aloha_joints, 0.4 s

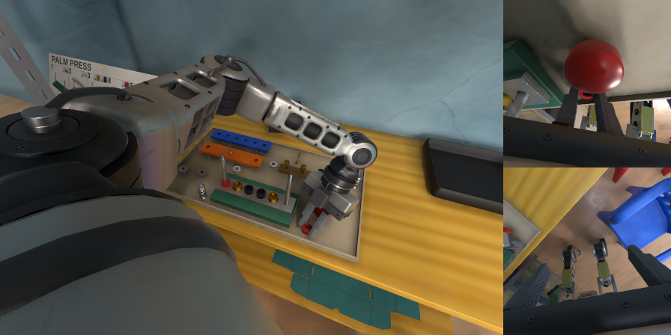R joints 115 31 -91 103 -67 97 -107, 393 -91 332, 0 0 -100, 0 -100 0, 110. L joints 77 42 -104 88 100 -85 45, 374 219 28, -44 -1 -90, 1 -100 0, 24. Torso joints 416. Base. Head 53 45. Camera 89 65 512, 43 57 -70, 80 -60 0
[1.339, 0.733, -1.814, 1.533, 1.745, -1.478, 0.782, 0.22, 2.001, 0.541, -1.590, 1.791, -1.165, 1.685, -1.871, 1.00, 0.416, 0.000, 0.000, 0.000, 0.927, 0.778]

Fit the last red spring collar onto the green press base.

[1.350, 0.741, -1.808, 1.548, 1.750, -1.491, 0.790, 0.14, 2.002, 0.541, -1.590, 1.792, -1.164, 1.685, -1.870, 1.00, 0.416, 0.000, 0.000, 0.000, 0.927, 0.778]
